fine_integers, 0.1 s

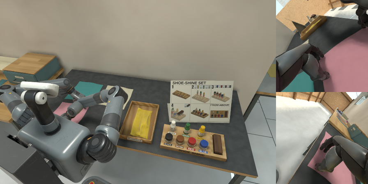R 262 274 24, 0 3 -100, -20 98 3, 51, tips 17 13 124, 27 80 125, 6 81 125, -13 40 67. L 463 314 24, -1 -3 -100, -19 98 -3, 55, tips 17 -11 124, 27 -82 124, 6 -83 125, -13 -40 67. Base. Camera -182 -542 994, 66 35 -66, 44 -90 -3
26171,27405,2382,-3211,31172,526,5101,1652,1297,12355,2659,8022,12460,560,8074,12460,-1309,4017,6710,46254,31367,2390,2931,-31155,418,5547,1687,-1057,12360,2681,-8249,12450,560,-8259,12456,-1312,-4038,6680,0,0,0

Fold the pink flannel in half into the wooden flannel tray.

26202,27398,1743,-3310,31178,535,5177,1657,1307,12353,2682,8069,12459,560,8024,12457,-1311,4016,6720,46217,31362,1674,2940,-31154,408,5553,1695,-1023,12361,2696,-8307,12449,560,-8320,12450,-1313,-3994,6676,2,1,0
